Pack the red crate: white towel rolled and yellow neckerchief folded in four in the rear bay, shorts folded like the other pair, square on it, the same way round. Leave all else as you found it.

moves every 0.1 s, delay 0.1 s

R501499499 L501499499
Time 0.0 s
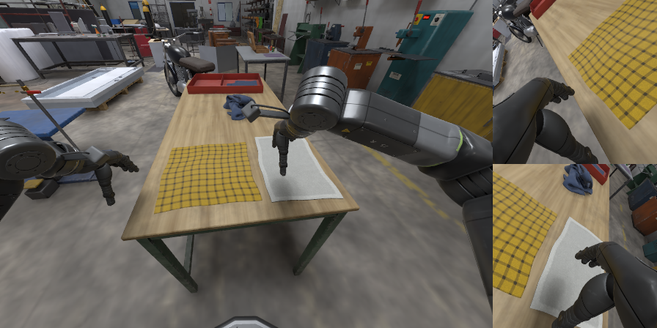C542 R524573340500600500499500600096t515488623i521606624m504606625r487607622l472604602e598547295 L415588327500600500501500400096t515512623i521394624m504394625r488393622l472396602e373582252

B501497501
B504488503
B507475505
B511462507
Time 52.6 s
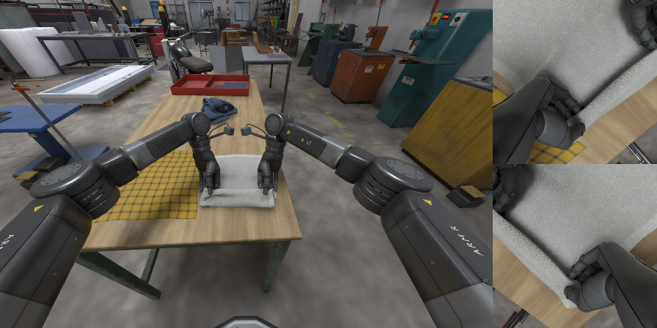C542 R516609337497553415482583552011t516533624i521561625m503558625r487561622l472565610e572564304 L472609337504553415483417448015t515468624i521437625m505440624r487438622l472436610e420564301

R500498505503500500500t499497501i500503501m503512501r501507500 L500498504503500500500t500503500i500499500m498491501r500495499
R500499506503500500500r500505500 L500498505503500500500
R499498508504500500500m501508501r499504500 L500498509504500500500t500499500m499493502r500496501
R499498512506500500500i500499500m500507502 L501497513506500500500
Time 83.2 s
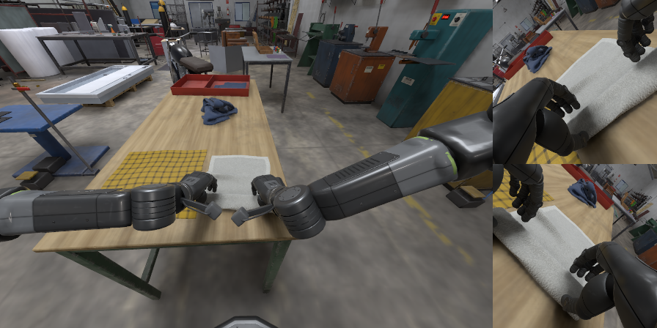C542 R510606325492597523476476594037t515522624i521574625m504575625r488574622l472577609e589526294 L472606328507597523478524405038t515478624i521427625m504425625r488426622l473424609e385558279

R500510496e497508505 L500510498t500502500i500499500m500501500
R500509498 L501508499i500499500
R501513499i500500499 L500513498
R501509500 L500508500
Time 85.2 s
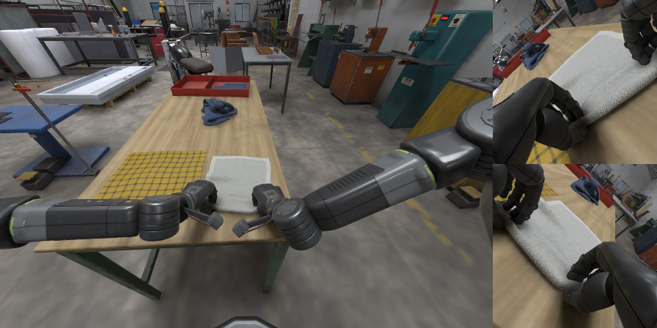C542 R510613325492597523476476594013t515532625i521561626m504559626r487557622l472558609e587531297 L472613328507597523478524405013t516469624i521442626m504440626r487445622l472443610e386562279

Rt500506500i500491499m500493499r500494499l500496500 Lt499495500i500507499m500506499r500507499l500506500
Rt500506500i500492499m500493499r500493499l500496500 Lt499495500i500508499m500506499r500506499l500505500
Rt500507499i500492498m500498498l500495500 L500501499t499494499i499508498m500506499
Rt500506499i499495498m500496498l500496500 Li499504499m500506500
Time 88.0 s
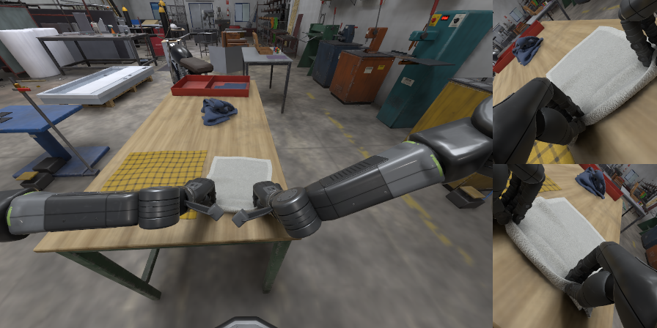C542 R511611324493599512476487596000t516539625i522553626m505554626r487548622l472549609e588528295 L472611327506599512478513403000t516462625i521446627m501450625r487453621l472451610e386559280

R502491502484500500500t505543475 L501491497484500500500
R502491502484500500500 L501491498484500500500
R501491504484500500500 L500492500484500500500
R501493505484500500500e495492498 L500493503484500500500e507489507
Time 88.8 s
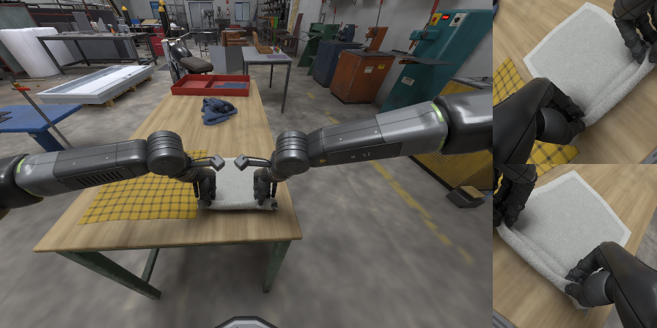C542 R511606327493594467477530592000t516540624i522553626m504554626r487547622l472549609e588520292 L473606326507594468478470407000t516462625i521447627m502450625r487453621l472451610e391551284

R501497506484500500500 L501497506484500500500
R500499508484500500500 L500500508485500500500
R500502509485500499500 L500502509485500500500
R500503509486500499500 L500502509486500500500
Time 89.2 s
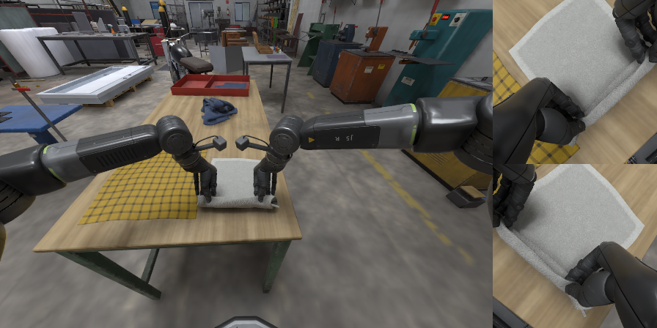C542 R511605329493586449477548585000t515540624i522553626m505553626r487547622l472549609e586526295 L473605328507586450478452415000t516462625i521447627m502451625r487453621l472451610e396551289

R501502509485500500500 L500502509485500500500
R501502508485500500500 L500502509485500500500
R500504508485500500500 L501504509485500500500
R500506508486500500500 L500506508486500500500
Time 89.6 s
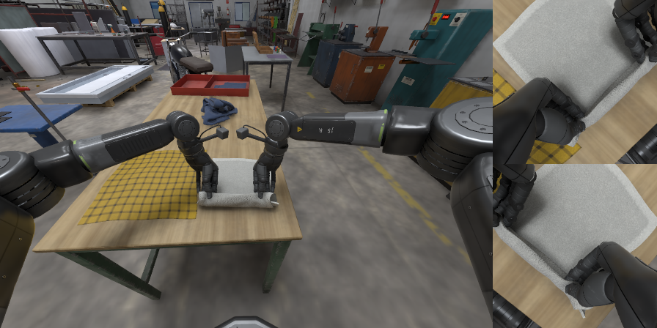C542 R511605332494572431477567571000t515540624i522553626m505553626r487547622l472549609e581534299 L473605332508572431478434429000t516463625i521447627m502451625r487453621l472451610e404553293

R500507508485500500500 L500507508486500500500
R500507507486500500500 L500507507487501500500e526506512
R500504504491500500500 L500504504491501500500
R501501501
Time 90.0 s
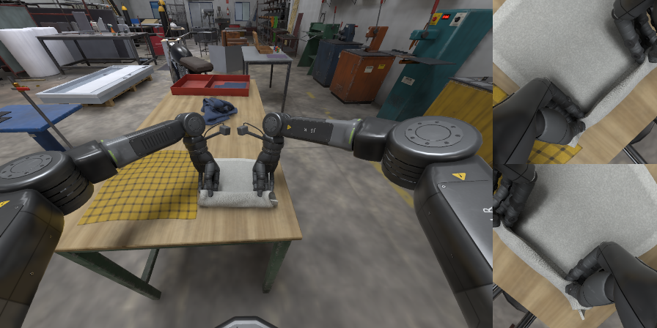C542 R511608335494556418477579556000t515540624i522553626m504553626r487547622l472549609e573543303 L473608335507557418477421443000t516463625i521447626m502451625r487453621l472451610e413556298

hold
L500499498
hold
hold
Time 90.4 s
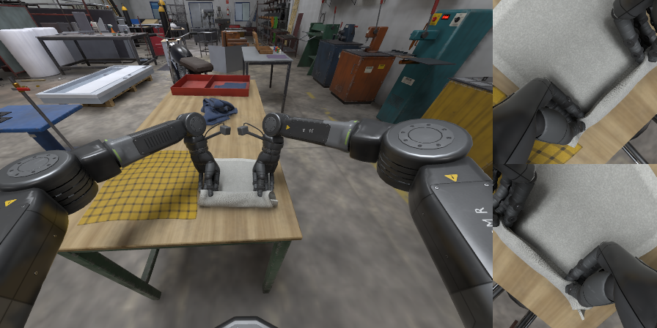C542 R511608335494556417477580555000t515540624i522553626m504553626r487547622l472549609e572544304 L473608335507556418477421444000t516463625i521447626m502451625r487453621l472451610e415557299

hold
L500500499
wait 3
R500500500503500500500 L500500500503500501500
R500502500507500500500e504492498 L500502500506500501500
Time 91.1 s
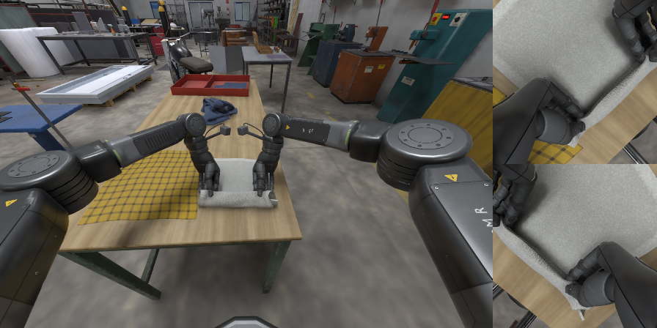C542 R511608335494556417477580556000t515540624i522553626m504553626r487547622l472549609e572544304 L472608335507556418477421444000t516463625i521447626m502451625r487453621l472451610e415557299

R501503500509500500500 L500502500509500500500
R501502499509500500500 L500502499508500500500
L500501499505500500500
L501500499502500500500
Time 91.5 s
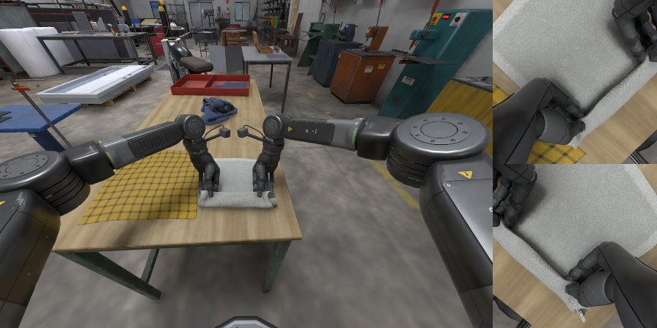C542 R511610336494563423477575562000t515540624i522553626m504553626r487547622l472549609e574541303 L472610335507563423478426437000t516463625i521447627m502451625r487453621l472451610e411556297

hold
hold
L500499499
R500499499501500500500t505538479i496476489m500488494r500502500l500501501 L500498499501500500500t505461479i497525488m503508495r500498501l500498500
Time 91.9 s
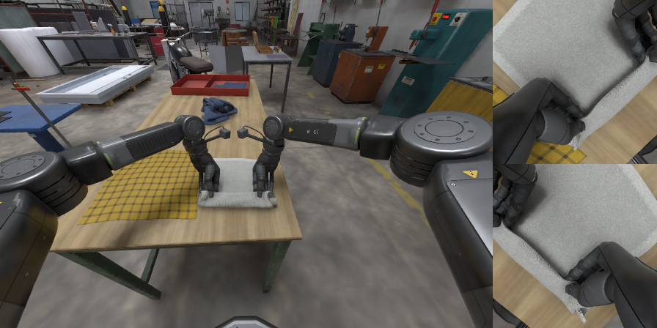C542 R511610336494565424477573565000t515540624i522553626m504553626r487547622l472549609e575540303 L473610336507566425478428435000t516462625i521447627m502451625r487453621l472451610e411556297

R501498499502500500500t502519491i498491496m500498497r500509501l499507501 L500498499502500500500t502480491i499510495m502499498r499491501l498490501
R501497499503500500500t501496499i499507499m500510499r499516501l499515501 L500497499502500500500t500502499i499492500m501488500r499484501l499485500
R501496499t500487500i499514500m501513500r500518501l500517500 L500496499502500500500t499511500i499488499m501487500r500483500l501487500
R500496499502500500500t500485500i499515499m501513500r501511499l501511499 L500496499503500500500t499514501i499486499m501486501r501489499l501492499
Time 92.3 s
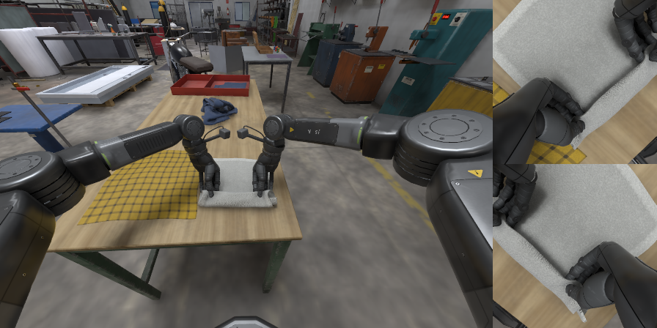C542 R511609336494567426477571567005t515539623i522558626m504559625r487559623l471560610e576539302 L472610336507567426478429433006t516462623i521441626m503443624r486441622l471439610e410556297

R500496499503500500500t500488501i499509499m500507501r501505499l501506499 L501497499503500500500i500492499l501493499
R500497501504500500500t500496500i500501499m500504500r500502499 L501497501503500500500t500503500i500498499m500496500r500498500
R500497505505500500500t500500501 L501497505504500500500m500498500
R500497508505500500500t500501500 L500496508506500500500i500501500
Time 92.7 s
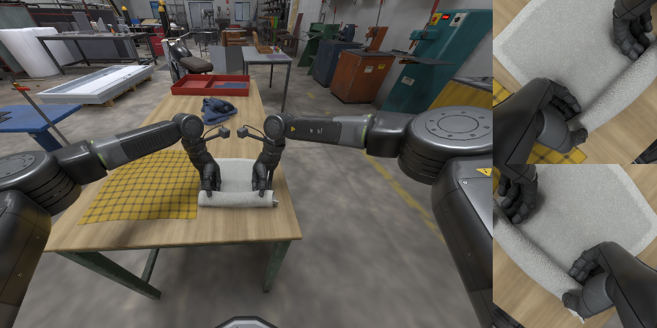C542 R511609337494570429477568570028t515525624i521568625m504568625r488567621l472569609e577538302 L473609336507570429478432430027t515474624i521432625m504433625r487433621l473431609e409555296

R500496508506500500500t500502500r500498500l501499500 L500496508507500500500
R500493506508500500500t501507499i500498500m500498500r500495500l501496500 L500493506508500500500t500496499r500504500l500504500
R500488504510500501500t501510497i500496499m500497499 L500489504510500500500t500492499i500502500m500502500
R501485502512500501500t500499500i500500501m500499500r500502500l500502500 L500485502512500500500t501489497i500504499m500503499
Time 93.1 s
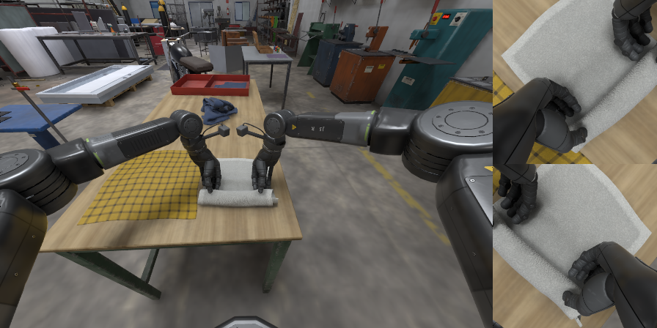C542 R511607340494577436477561576022t515530624i521566625m504568625r487564621l473567609e577536301 L472607340507577437478439424024t515471624i521433625m504432625r487435622l472433609e408554295

R501484501513500500500i500502501 L501484501512500500500t500503501i500500501m500501500r500497500l500497500
R500484501512500500500 L501483501512500500500i500498501e491488494
R500484502512500500500 L500483502512500500500
R501487501510500500500t500499500 L500487501510500500500
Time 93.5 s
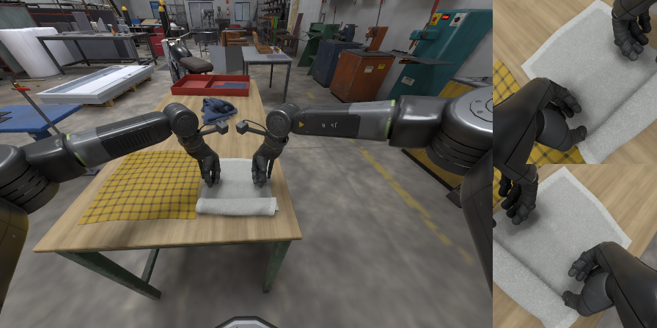C542 R511602342493586450477547585024t515528624i521567626m504567625r487567621l473569609e581530298 L473602342507587451478453415023t515471624i521433626m504434625r487434622l472431609e404550293

hold
hold
hold
hold
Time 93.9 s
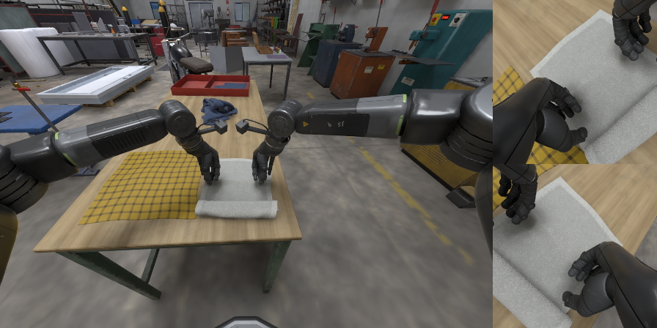C542 R511599343493590456477541588025t515527624i521567626m504567625r487567621l473569609e583526297 L473600342507590456478459412025t515473625i521433626m504434625r487433622l472431609e402548292

hold
hold
hold
R500499492506500500500t500495500i500504499m500504500r500504500l500504500 L499499492507500500500t500503500i500498500m500497501r500497500l500497500
R500499484513500500500t500491500i500508499m500508500r500508500l500508500e507481489 L499499485513499500500t500509500i500492500m500491501r500491500l500492500
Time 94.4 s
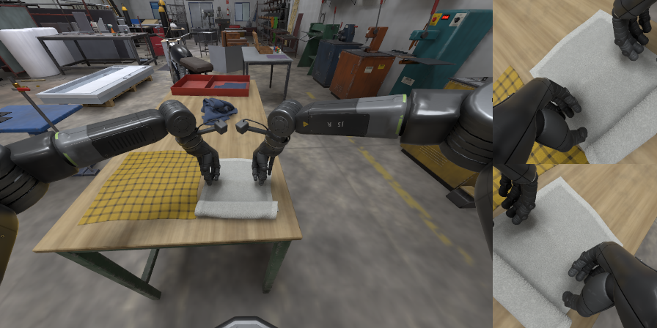C542 R511599342494590456477542588025t515527624i521567626m504567625r487567621l473569609e583526297 L473600342507590456478459412025t515473625i521433626m504434625r487433622l472431609e402548292

R499498478516500500500i500507500 L499498479516499500500m500492500
R499498476516500500500 L500498478515500500500
R500499478515500500500e508486489 L500499480515500500500
R500500479515500500500r500501500e509495493 L500500481515500500500l500499500
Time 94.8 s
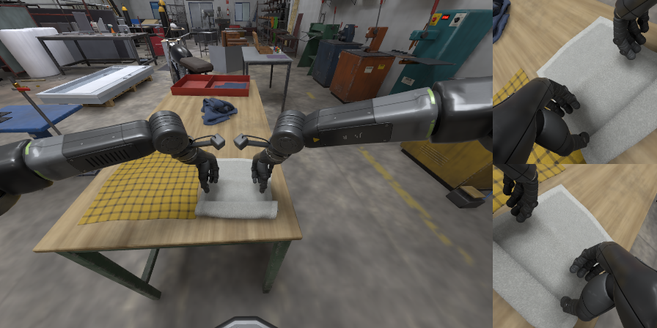C542 R511600337494596471477526594040t515519624i521574625m504574625r487575621l473577609e586518291 L472600337507596472479474406040t515480625i521426626m504426625r487425622l472423609e394547286

R500500479515500500500 L500500481515500500500
R499500479515500500500 L499500480515500501500
R500501482515500500500 L500501482515500500500e489502490
R500503485514500501500 L500503485514500500500
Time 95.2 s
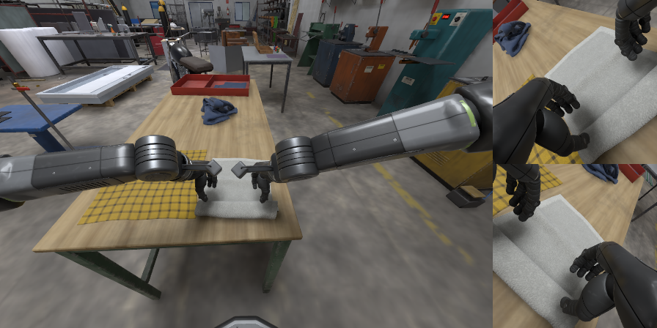C542 R511600328494600495477503597042t515518624i521575626m504575625r487576621l473577609e588515288 L472600330506600496479497402042t515482625i521425626m504425625r487424622l472422609e388548281

R500504487513500501500 L501504487513500500500
R500505487513500500500 L501505487512500501500
R500504487513500500500 L501505487513500501500
R500504487512500500500 L500504487512500500500
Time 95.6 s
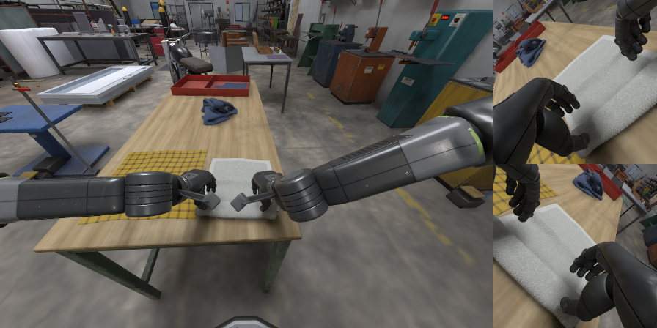C542 R510602324493599514477485596042t515518624i521575626m504575625r487576621l473577609e588517290 L472602325506599515478516404042t515482625i521425626m504425625r487424622l472422609e385551279

R500502491508500500500 L500502491508500500500
L500500496
hold
hold
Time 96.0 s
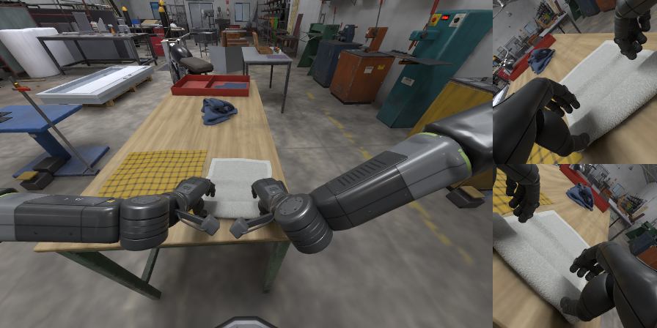C542 R510603321493596526477473594042t515518624i521575626m504575625r487576621l473577609e586520293 L472603322506596526479527406042t515482625i521425626m504425625r487424622l472422609e385555279

hold
L501498499
hold
L501498499
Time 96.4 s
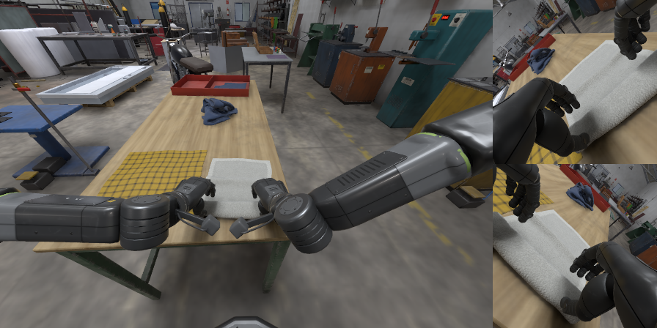C542 R510603321493596525477474594042t515518624i521575626m504575625r487576621l473577609e586520293 L472603322506596526478527406042t515482625i521425626m504425625r487424622l472422609e385554279

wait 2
R501503498 L501503498
R501508496 L501508498
R501511495 L501511497
R500511495 L500510498
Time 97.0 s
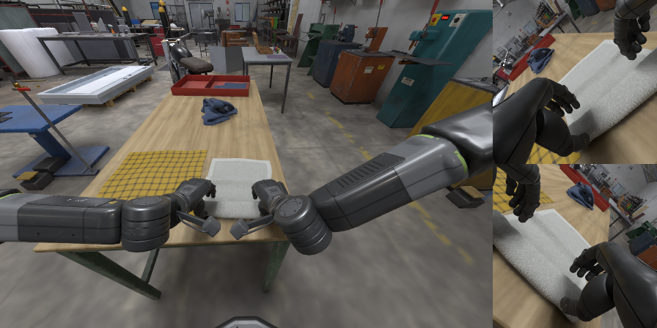C542 R511604321493596526477474594042t515518624i521575626m504575625r487576621l473577609e586522294 L472605322506596526478527406042t515482625i521425626m504425625r487424622l472422609e385555279

R500511497 L500510498
R500512498 L500511498
R500512499e496508505 L501512499e500505501
R501511499e496508504 L501511499e500504501
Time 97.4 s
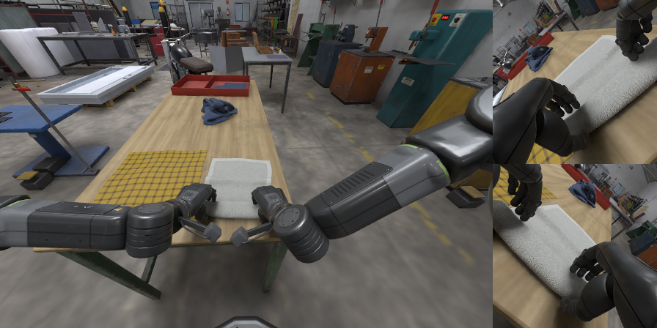C542 R511609320493596525477474594042t515518624i521575626m504575625r487576621l473577609e584526296 L472609322506596526478527406042t515482625i521425626m504425625r487424622l472422609e385559279

R501507499e498505503 L500507499
Re500503502
L500501499500500500500
hold
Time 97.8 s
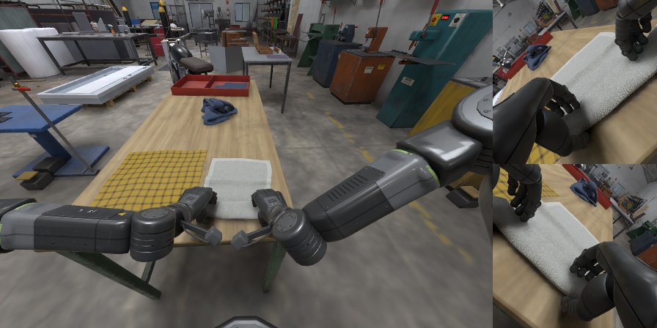C542 R510612320493596526477474594040t515520624i521575626m504575625r487576621l473577609e583527297 L472612321506596526478527406041t515480624i521425626m504425625r487424622l472422609e385560279

Rt500498501 Lt500502500
Rt500503501i500495500m500496501r500495500l500495500 L500501500t500496500i500507499m500505500r500505500l500506500
R501501501 L500501501
Rt500504500i500494500m500495500r500495500l500495500 Lt500496500i500506500m500505500r500505500l500506500
R501501502t500505500i500494500m500494500r500495500l500495500 L501500502t500496500i500504500m500505500r500505500l500505500
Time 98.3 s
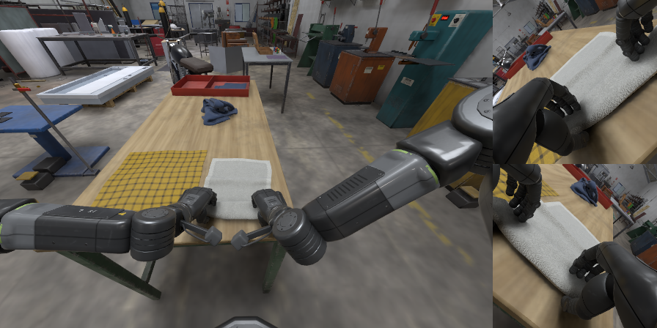C542 R510612320493597525477474594036t515521625i521571626m504572626r487572621l472573609e584527297 L472612322506596526478527406034t515478624i521430625m504428625r487428622l472427609e385560279

R501501502t500505500i500494500m500494500r500495500l500495500 Li500504500m500505500r500505500l500505500
Rt500504500i500494500m500494500r500495500l500495500 L500499501t500496500i500505500m500505500r500505500l500505500
R501500501t500505500i500494500m500494500r500495500l500495500 L500499500t500496500i500505500m500505500r500505500l500505500
Rt500505500i500494500m500494500r500495500l500495500 L500499500t500496500i500505500m500505500r500505500l501505500
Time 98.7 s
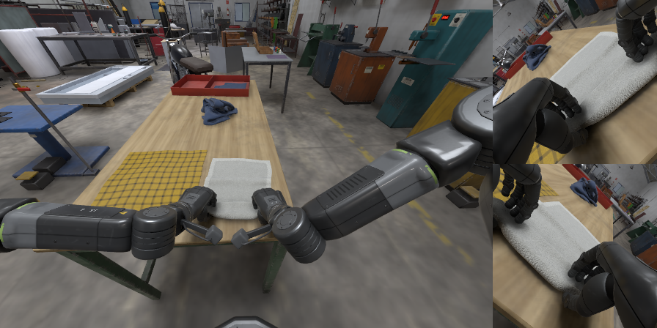C542 R511612320493596525477474594024t515526624i521565626m504566626r487566621l472567609e584527297 L472612322506596526478527406025t515474624i521435625m504434626r487434622l472433609e385560279

R501499501t500505500i500493499m500493499r500495500l500495500 L500498500t500496500i500506500m500506500r500506500l501505500
Rt500505500i500492499m500493499r500495500l500495500 L500498500t500496500i500506500m500506500r500506500l500505500
R501499501t500505500m500493499r500495500l500494500 Lt499495500i500506500m500506500r500506500l500505500
Rt499505500i500494500m500494500r500495500l500494500 L501499501t499495500i500507499m500506499r500506500l500505500
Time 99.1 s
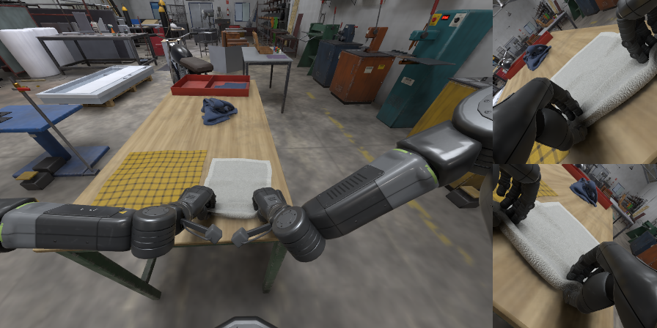C542 R511612321493596526477474594012t516532625i521558626m504559626r487560622l472561609e584527297 L472612322506596526478527406015t516470624i521441626m504440626r487441622l473440609e385560279

R501499501t499506500i500494500m500494500r500495500l501494500 Lt500494500i500507499m500507499r500506500l500505500
Rt500506499i500493499m500494499r500495500l501494500 L500499501t500494499i500507499m500506499r500506500l500505500
R501499500t500508499i499493498m500493499r500495500l500494500 L500499500t500492499i500507499m500506499r500506499l500505500
Rt500504499i499496499m500492499r500495500 Lt500497499i500507498m500506499l500505500
